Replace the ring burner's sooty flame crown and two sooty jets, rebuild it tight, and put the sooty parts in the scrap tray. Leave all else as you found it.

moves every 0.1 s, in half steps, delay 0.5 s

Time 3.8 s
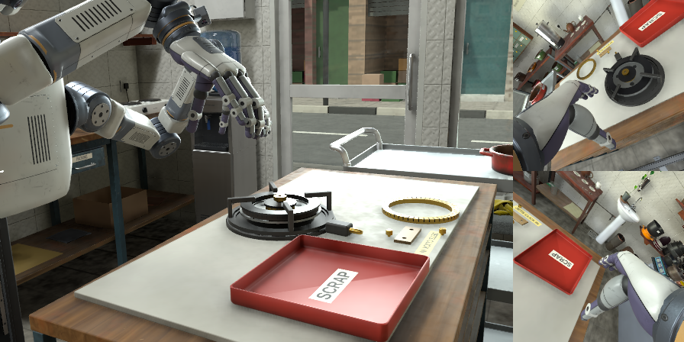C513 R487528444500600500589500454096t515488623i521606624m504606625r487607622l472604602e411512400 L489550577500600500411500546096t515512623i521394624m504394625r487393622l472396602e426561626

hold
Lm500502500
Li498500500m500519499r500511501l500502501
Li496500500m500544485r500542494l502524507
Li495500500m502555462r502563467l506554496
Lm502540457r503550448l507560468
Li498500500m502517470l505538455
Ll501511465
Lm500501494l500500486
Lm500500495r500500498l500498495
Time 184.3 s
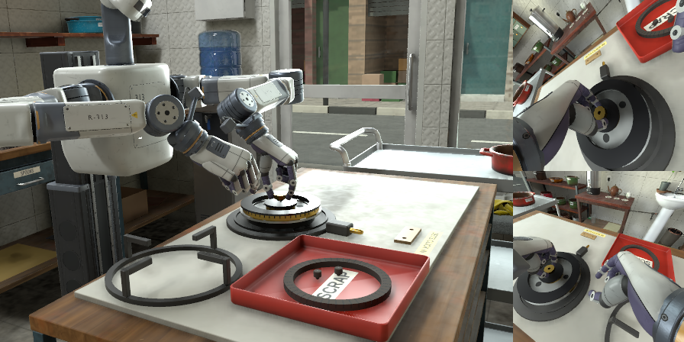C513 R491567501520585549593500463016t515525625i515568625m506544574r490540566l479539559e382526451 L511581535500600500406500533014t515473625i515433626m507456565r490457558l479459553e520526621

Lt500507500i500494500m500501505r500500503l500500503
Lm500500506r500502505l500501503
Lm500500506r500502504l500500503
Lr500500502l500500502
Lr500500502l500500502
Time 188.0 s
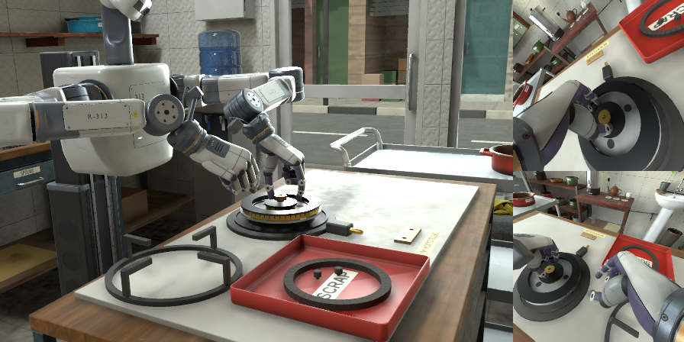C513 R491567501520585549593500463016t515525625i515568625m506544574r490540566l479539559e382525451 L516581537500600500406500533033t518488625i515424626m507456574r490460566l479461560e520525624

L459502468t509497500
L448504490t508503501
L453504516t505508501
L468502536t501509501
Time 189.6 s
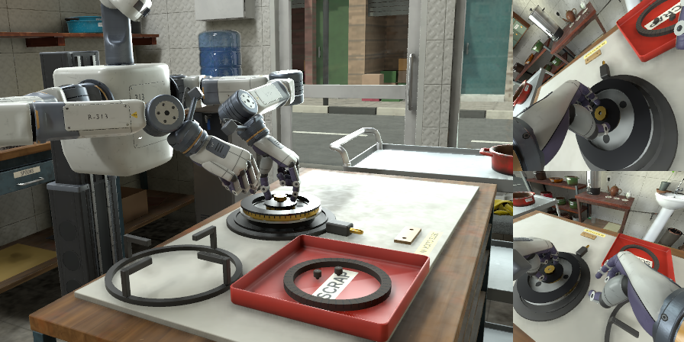C513 R491567501520585549593500463016t515525625i515568625m506544574r490540566l479539559e382525451 L511582536500600500406500533027t515483624i515424626m507456574r490460566l479461560e520527621

L518500455t502496500
L493500453t504496500
L468500459t507498500
L452502480
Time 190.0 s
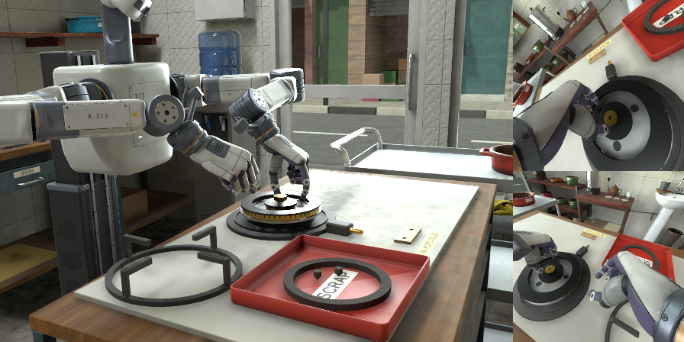C513 R491567501520585549593500463016t515525625i515568625m506544574r490540566l479539559e382525451 L520582538500600500406500533030t513485624i515424626m507456574r490460566l479461560e521526626

L447502500t504506501
L454502514t501508501
L463502518t499508501
L480500526t498504501e504496515
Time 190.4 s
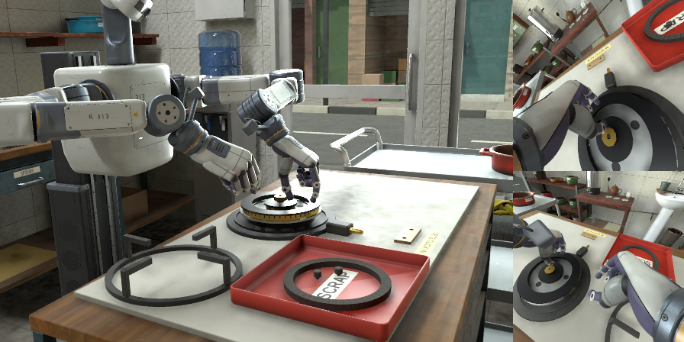C513 R491567501520585549593500463016t515525625i515568625m506544574r490540566l479539559e382525451 L521581530500600500406500533020t514475623i515424626m507456574r490460566l479461560e519526619

L494500532t497500500e506490527
Re500502500 L501500527e506494525
hold
hold
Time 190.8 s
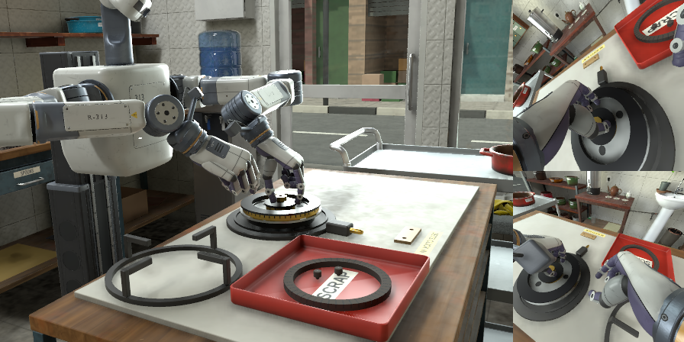C513 R491567501520585549593500463016t515525625i515568625m506544574r490540566l479539559e382525451 L512582531500600500406500533027t518482624i515424626m507456574r490460566l479461560e519527617

hold
hold
hold
hold
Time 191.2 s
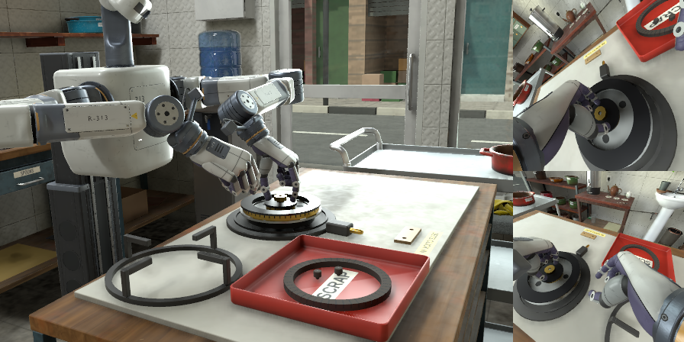C513 R491566501520585549593500463016t515525625i515568625m506544574r490540566l479539559e382525451 L511582536500600500406500533027t515482625i515424626m507456574r490460566l479461560e520526621

Lt500495500i500506500
hold
Lt500495500i500507500
Lt500496500i500507500
Lt500496500i500507500
Lt500496500i501507500
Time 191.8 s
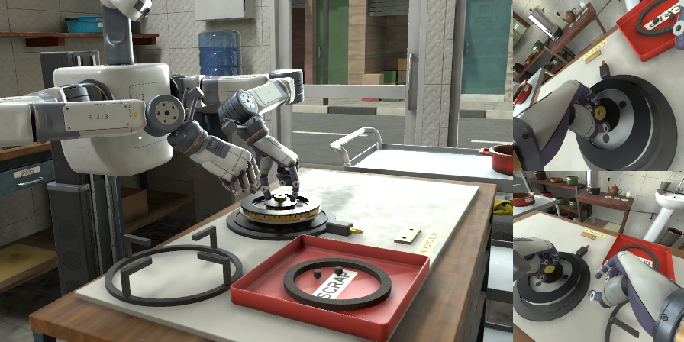C513 R491567501520585549593500463016t515525625i515568625m506544574r490540566l479539559e382525451 L511582536500600500406500533027t515482624i515424626m507456574r490460566l479461560e520526621

Lt500495500i500502499
Lt500494499i501509498m500500499l500500499
Lt501488497i502515496m500500497r500500497l500500497
Lt501483495i503520494
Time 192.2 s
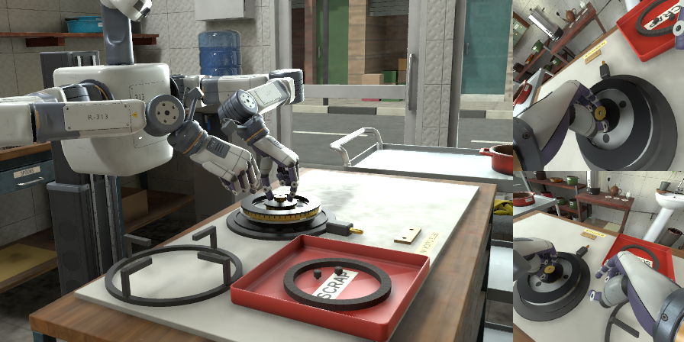C513 R491567501520585549593500463016t515525625i515568625m506544574r490540566l479539559e382525451 L511582536500600500406500533016t515476625i515433626m507456574r490460566l479461560e520526621

L500500500500514500500m500500497r500500497l501500497
L500500500500540500500t501481495i503521493m500500497r500500497l501500498
L500500500500562500500m500500497l501500498
L499500502500570500500m500500497r500500497l500500498e509496563
Re500500500 L499500502500570500500
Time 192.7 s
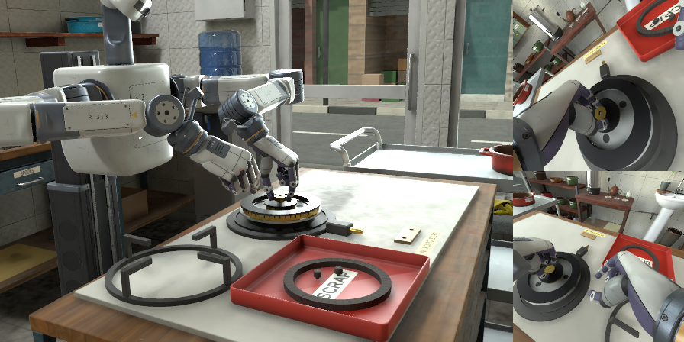C513 R491567501520585549593500463016t515525625i515568625m506544574r490540566l479539559e382525451 L511582536500600500406500533013t515474625i515435626m507456572r490460564l479461558e520526621

L500500500500570500500m500500497r500499497l500500498
L500500500499570502500
L499500502499570502500m500500497l500499498
L501500503499572502500
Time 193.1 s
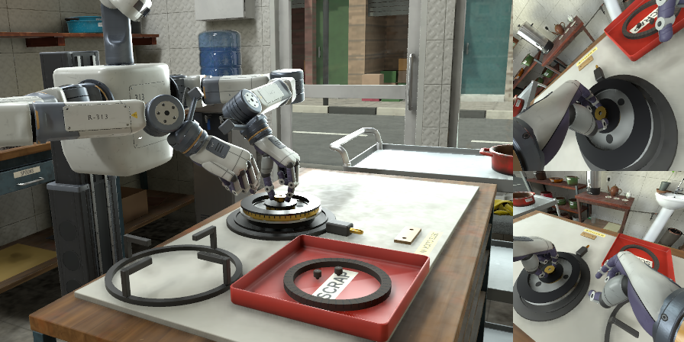C513 R491567501520585549593500463016t515525625i515568625m506544574r490540566l479539559e382526451 L511582536500600500418500558013t515474625i515436626m507456569r490460561l479460555e521526629

L500500500500572500500m500499498r499499499
L500500500500558500500t500491498i502511497r500499500
L499500502500532500500t499500500i500499500m500500501r500500501l500501501
Lt498502500i500498500r500501501
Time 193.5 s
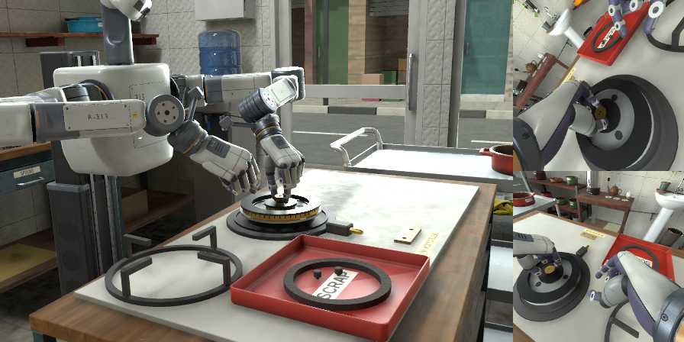C513 R491567501520585549593500463016t515525625i515568625m506544574r490540566l479539559e382525451 L511582535500600500453500588013t516474625i515436626m507456566r490460558l479460553e522526638

Lt498504500i500497500
L500500500t497510499i500490499m500500502r500500502l501500502
Li500489499m499499504r500500504
Lt499504500i501492499m499501507r500501503l500499504
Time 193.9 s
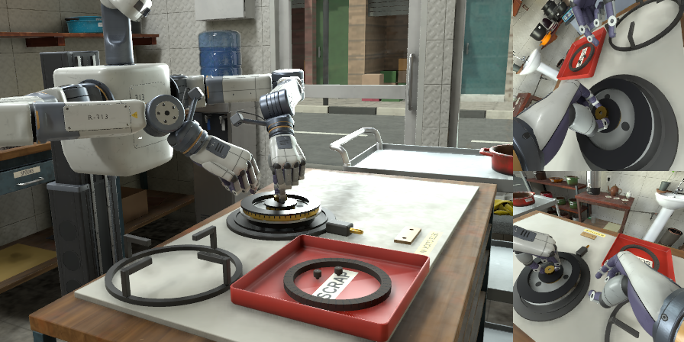C513 R491567501520585549593500463016t515525625i515568625m506544574r490540566l479539559e382525451 L511582535500600500492500600014t518474625i515435626m507455563r490459557l478459552e522528641

Li500499500m500501507r500501503l500500503
Lt500498500i500502500r500500502l500500503
Lm500500502r500500502
Lr500500502l500500502
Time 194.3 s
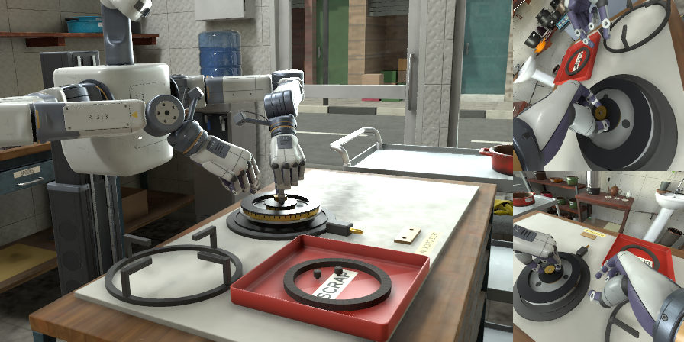C513 R491567501520585549593500463016t515525625i515568625m506544574r490540566l479539559e382525451 L511582536500600500494500600024t516481625i515427626m507455566r490460559l479460554e522528642

Lr500500502
Lm500500501
R499500497 L500498500r500499501l501501501
R487504485500502500500 L500486500
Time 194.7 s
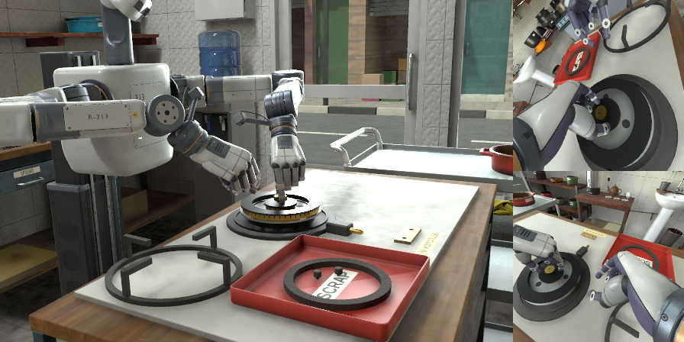C513 R491567501520585549593500463016t515525625i515568625m506544574r490540566l479539559e382525451 L511582536500600500494500600026t515482624i515424625m506456574r490461564l478460558e522528641

R474506466497504501500 L498474499t499496500i500505500
R455510444495506502500 L494468493
R443512428494506504500 L487474485499498502500t500496500i500505500
R432514417494508504500 L480484476498490505500t500496500i500504500
R428514411494508504500 L475492467494478508500t501490498i501511498m500500499r500500499l500500499e499490473
R428514411492508503500 L466500454492468512500t500498500i500502500m499500500r499500500
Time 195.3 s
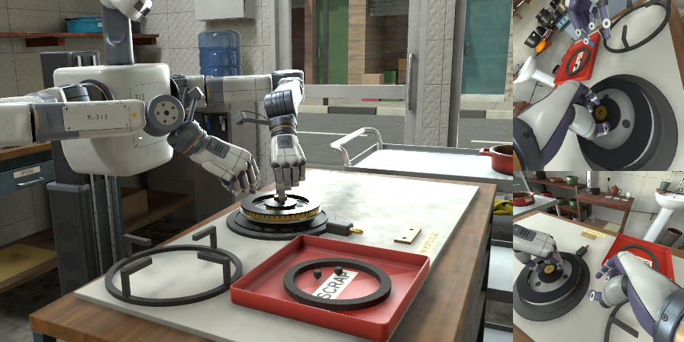C513 R490567499520585549593500462016t515525625i515568625m506544574r490540566l479539559e379526452 L511580536500600500494500600026t515481624i515424625m506456574r490460566l479461560e522527642

R430514411492508503500 L457502445492462512500t501489497i502512497m500500499r500500499
R429516409493508506500e433526538 L449504438493460515500t499503501i499496501m500500501r500500501
R431516410494508504500 L448502435492460514500
R430516411494508504500 L451502434491460516500l500500501
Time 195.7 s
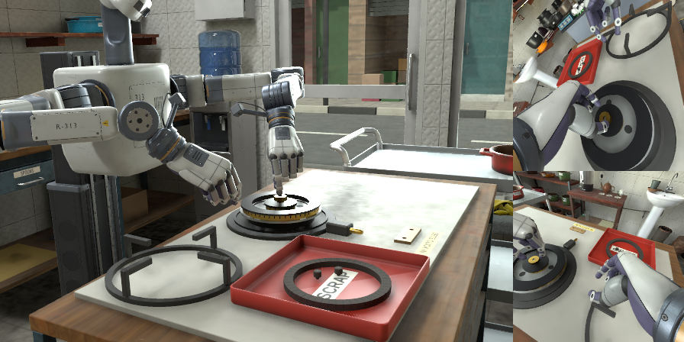C513 R478570485520587545591500458016t515525625i515568625m506544574r490540566l479539559e362531457 L509576532498600499490501600017t515476624i515431625m506456574r490460566l479461560e522525638

R429516413492508503500 L450502436491460516500
R432514417491506505500 L450502436492460514500t500501500i500499500e479512420
R439512422494506504500 L448502435492460514500e476512421
R451510438496506505500e478512519 L448504435492460514500e472512417
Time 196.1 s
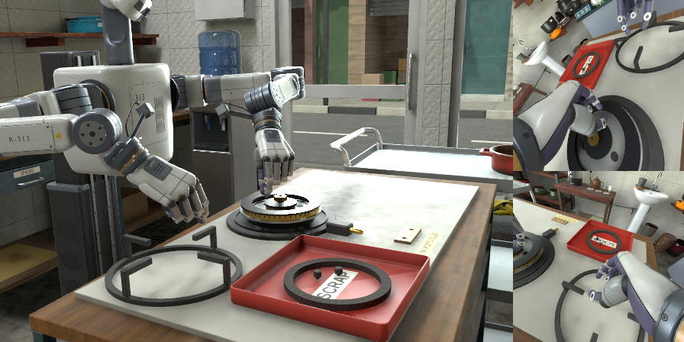C513 R465572467520590539588501453016t515525625i515568625m506544574r490540566l479539559e349535464 L500576522491599493466504594009t515471623i516436625m506457574r490460566l479461559e521525626

R467508457 L448504435492460514500e466516421
R483504479497502501500 L449504438492462514500e460518418
L453502444490464513500e461516430
L461502454493470510500
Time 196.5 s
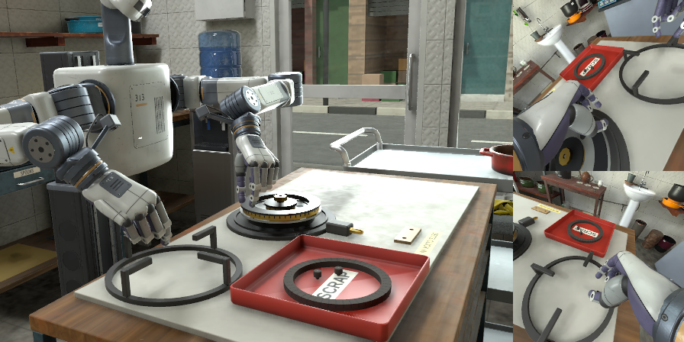C513 R451575451520592534586500449016t515525625i515568625m506544574r490540566l479539559e341538470 L490576509484597484442504581015t515475624i515432625m506456575r490460566l479461560e517528611

L473500468495478506500
R500500500 L486500483
hold
hold
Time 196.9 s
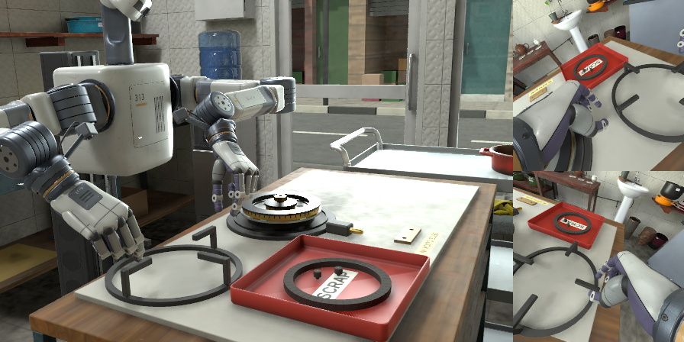C513 R445577443520593532585500447016t515525625i515568625m506544574r490540566l479539559e339539472 L480577496480595474423502564016t515475624i515432625m506456575r490460566l479461560e510532597

hold
hold
hold
hold
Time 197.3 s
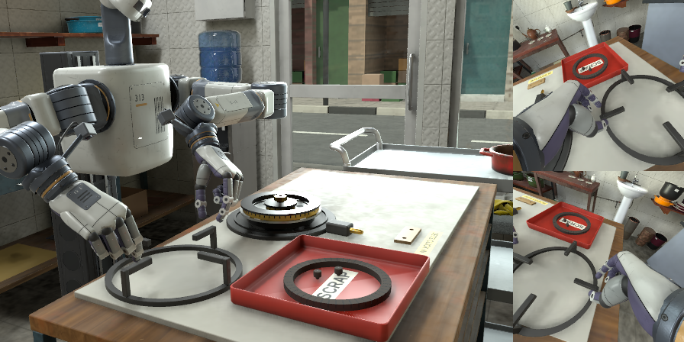C513 R445577443520593532585500447016t515525625i515568625m506544574r490540566l479539559e339539472 L475577490480593469416500554016t515475624i515432625m506456575r490460566l479461560e506533591

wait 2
R501514498 L502514496499500502500
R502530496 L502526495
R501538498 L502536496
R501534498 L501532498
R498520499500502500500 L500522500
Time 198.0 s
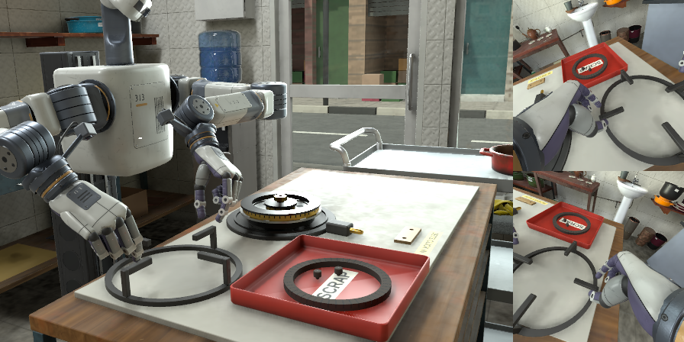C513 R445577443520593532585500447016t515525625i515568625m506544574r490540566l479539559e339539472 L475577490480593469416500554016t515475624i515432625m506456575r490460566l479461560e506533591

hold
hold
Rt500506500i500495500 Lt500495500i500505500
hold
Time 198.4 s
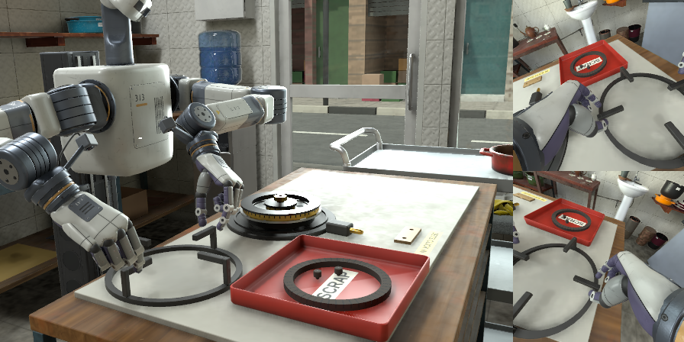C513 R446583443520593532585500447016t515525625i515568625m506544574r490540566l479539559e339539472 L475583489480593468416500554016t515475624i515432625m506456575r490460566l479461560e506536591

Rt500506500i500495500 Lt500495500i500505500
Rt500505500i500495500 Lt500496500i500506500
Rt500505500i500495500 Lt500496500
Rt500505500i501495500 Lt500496500i500506500
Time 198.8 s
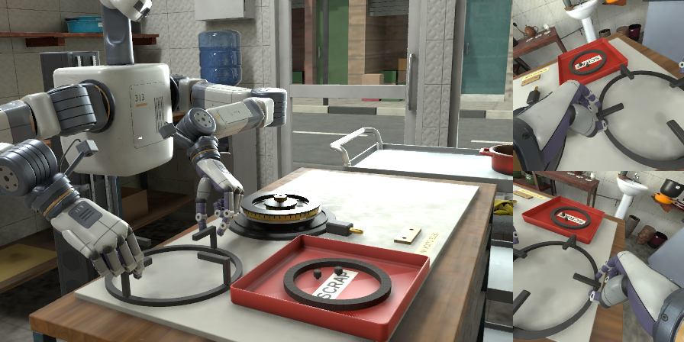C513 R445584443520593532584500446014t515526625i515567625m506544574r490540566l479539559e339539472 L476584489480593468416500554014t515474624i515433626m506456575r490460566l479461560e506537591

Rt500506500i501494500 Lt500501500i501506500
Rt500500499i501494500 Li501506500
Rt501508497i501492497r500500499 Lt500498499i500503499
Rt501517494i502485494m500500497r500500497l500500498 Lt501489497i501509496m500500498r500500499l500500499
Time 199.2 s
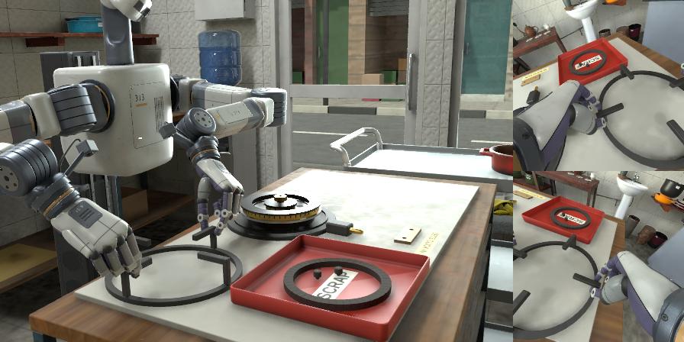C513 R445584442520593532584500446004t515533625i515560626m506544574r490540566l479539559e339539472 L475584489480593468416500554005t515468624i516440626m506456575r490460566l479461560e506537591

Rt503524491i504480490 Lt502481495i503516493m500500497r500500497l501500497
R500500500m500500497r500500497l501500497 Lt503477492i504520490m500500497
Rt502523491i504480491m500500497r500500497 Li504520491m500500497r500500497l501499497
Rm500500497r500500497l501501498 Lt502479492m500500497r500500497l501500497
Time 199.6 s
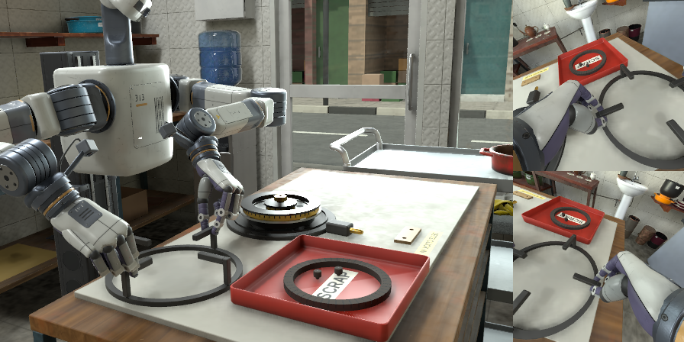C513 R445584442520593532584500446001t515534625i516557626m506544574r490540566l479539559e339539472 L476584489480593468416500554003t515469624i516445626m506456575r490460566l479461560e506537591

Rm500500497r500500497l500500498 Lm500500497r500500497l500500498
Lm500500497r500500497l500500498
Rm500500497r500500497l500500498
Li504521491m500500497r500499497l500499498
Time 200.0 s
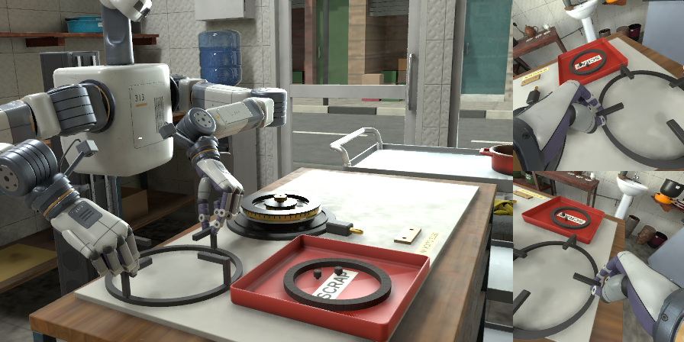C513 R445584442520593532584500446000t515536624i516556625m506544570r490540562l479539556e339539472 L475584489480593468416500554000t515466624i516446625m506456571r490460563l479461557e506537591

R500494500m500500497r500501498l500501498 L500494500
R500482500 L500482500m500500497l500499498
R503470503m500501498r499501499l500501499 L501470503m500500497r499499498
R507464508 L504464511
R522464523500494500500 L511464529500494500500e515476520
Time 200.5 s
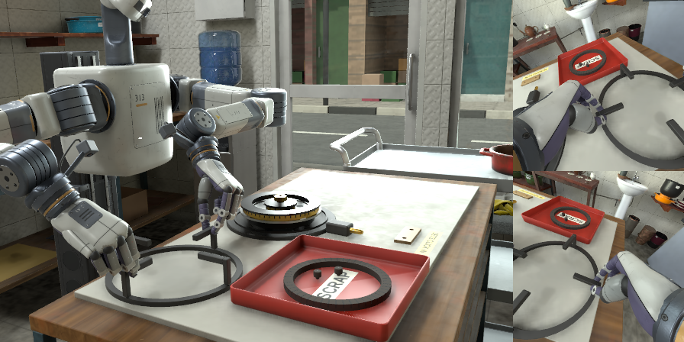C513 R445584442520593532584500446000t515536624i516556625m506544566r490540559l479540553e339539472 L475584489480593468416500554000t515466624i516445625m506456567r491460559l479460554e506537591

R542466539500486500500t503522491m500500499r500501499l500501499 L520466553500486500500m500499499r500498499l500499499e524476535
R563464555500480500500e544490465 L529464572500480500500e532476550
R578462566500476500500 L535464588500476500500e536478560
R583464575500474500500 L539464594500476500500e535482564
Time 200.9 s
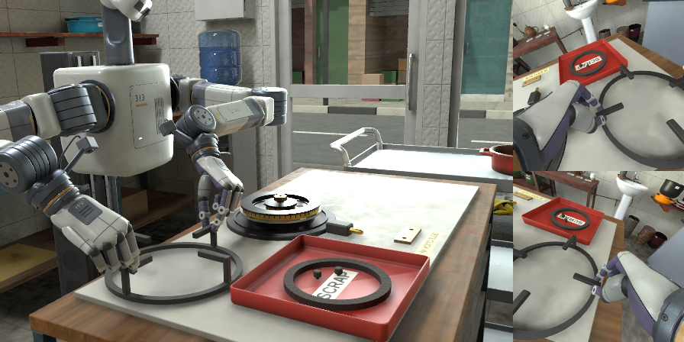C513 R446581442520593532584500446000t515536624i516556625m507545564r490541557l478541552e339538472 L476581489480593468416500554000t515466624i516445626m506456564r490459557l479459552e507535591

R583464575500474500500 L537464593500476500500e528482563
R581466574500476500500 L536466591500476500500e525480562
R580472571500478500500 L533474587502478501500e524484564
R579478573501478498500 L534478586502478501500e520490562
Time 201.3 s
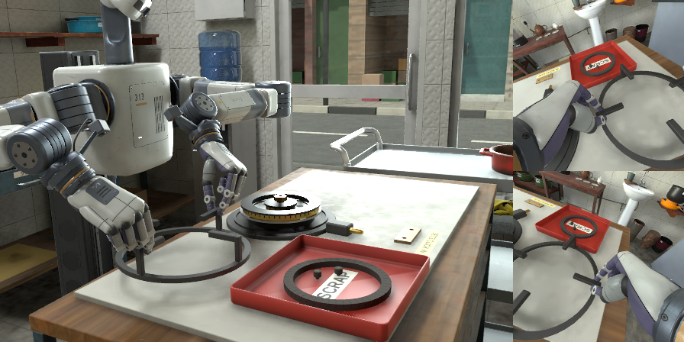C513 R454574450517593533589500454000t515536624i516557625m507545563r490542556l478542551e347537466 L480574500483593466411500545001t515466624i516445626m506455563r490457556l478458551e512531600

R582482576501476498500 L536482586500476500500e519486566
R583486579501476498500 L536486591500476500500
R583486579500478500500 L535486588500478500500
R584488582500476500500 L536488586502476501500
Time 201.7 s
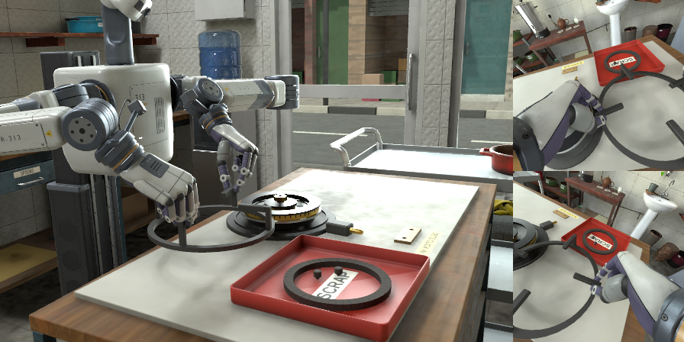C513 R470568464511593536595501469000t515536624i516557625m507545563r490542556l478542551e361531457 L487568517489592464405500530001t515466624i516445626m506455563r490457556l478458551e517528612

R586490583500476500500 L534492586502474501500
R586492583501474498500 L534496586502474501500e506496569
R584492582501476498500 L535496584500476500500e501486571
R578494579501476498500e608478514 L533494577500476500500e499470570
